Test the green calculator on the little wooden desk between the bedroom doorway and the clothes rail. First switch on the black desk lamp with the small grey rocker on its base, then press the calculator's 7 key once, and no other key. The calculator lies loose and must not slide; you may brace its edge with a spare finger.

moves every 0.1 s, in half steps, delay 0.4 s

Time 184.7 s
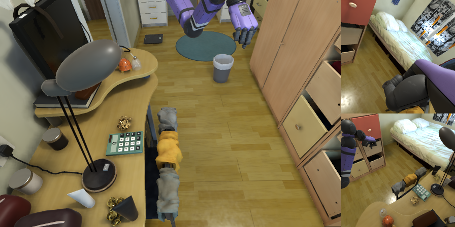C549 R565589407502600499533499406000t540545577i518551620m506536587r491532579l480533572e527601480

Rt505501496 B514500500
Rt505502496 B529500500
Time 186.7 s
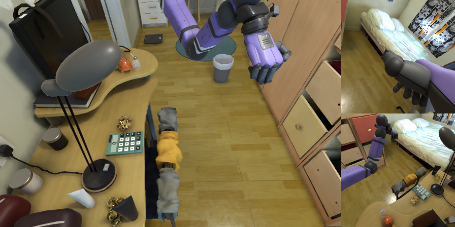C549 R564589355502600499533499406000t562556552i518551620m506536587r491532579l480533572e527601428

R454522483492504492500
R428536475486506490500
R418542469484508490500
R410548467482512492500
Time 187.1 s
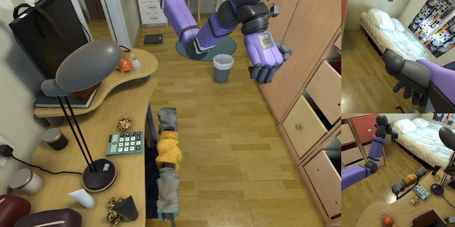C549 R564589355502600499533499406000t562556551i518551620m506536587r491532579l480533572e527601428

R408546467480514492500
R408546469478516494500
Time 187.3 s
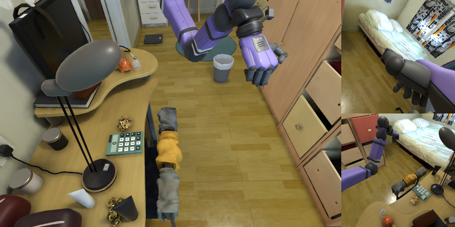C549 R560591353505600497531495405000t562556551i518551620m506536587r491532579l480533572e524604429

R408546471476516496500
R408546471478518498500
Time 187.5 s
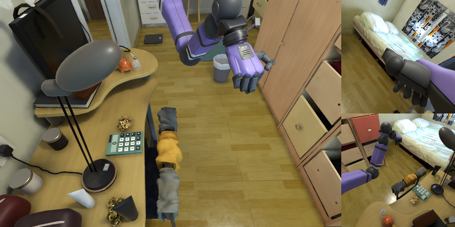C549 R552595350508599491529489405000t562556551i518551620m506536587r491532579l480533572e519610431

R406546471478522498500
R406546469478524500500
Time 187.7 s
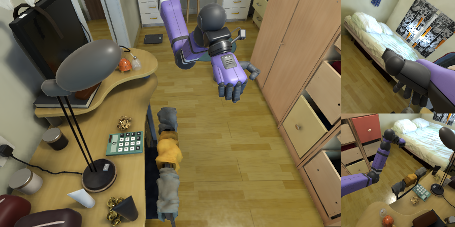C549 R542600346510598483523481405000t562556551i518551620m506536587r491532579l480533572e513616434

R404546471480524502500
R406546473482526504500
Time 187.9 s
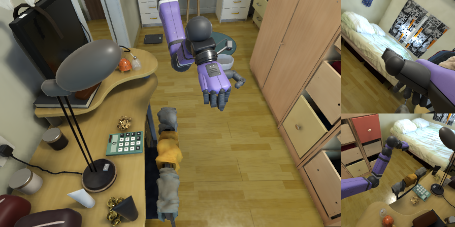C549 R533604343511596475518473405000t562556551i518551620m506536587r491532579l480533572e509622438

R404546473482530504500
R408546477482532504500
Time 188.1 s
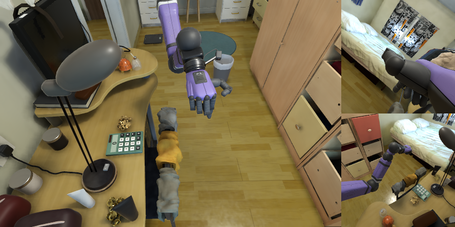C549 R523609340509594467510466407000t562556551i518551620m506536587r491532579l480533572e505627442

R408546477484534506500
R410546481486534508500
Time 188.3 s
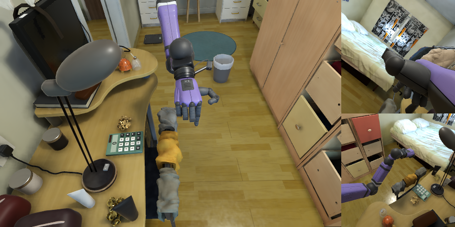C549 R513613337506591460503459409000t562556551i518551620m506536587r491532579l480533572e502630446

R412544481488536508500
R410544485488536508500
